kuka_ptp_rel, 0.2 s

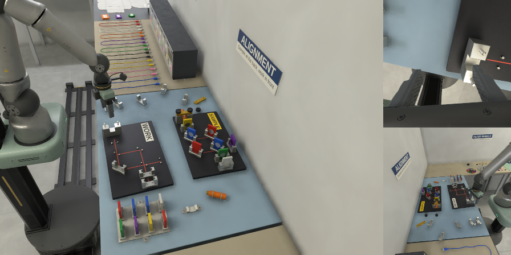R joints 26 0 29 139 -1 40 -17, 342 11 112, 0 -1 -100, 34 -94 1, 70. Torso joints 495. Base. Camera 400 -961 869, 24 70 -67, 96 -27 7

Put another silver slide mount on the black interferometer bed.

PTP_REL {A1 -5.06, A2 0.51, A3 3.96, A4 -0.30, A5 0.09, A6 -0.19, A7 13.78}
